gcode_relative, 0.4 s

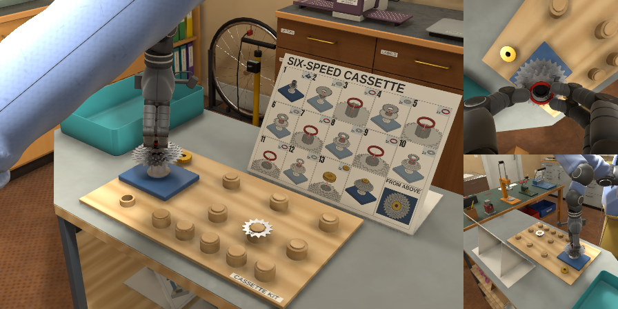R 705 -355 120, -4 7 -100, -96 -29 2, 32, tips 0 -29 158, 15 26 160, -15 26 160. Base. Camera -315 -760 691, 85 19 -49, 23 -97 1

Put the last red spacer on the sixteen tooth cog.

G91 G1 X0.9 Y-0.1 Z-2.0 A0.3 B0.1 C0.0 S17.9
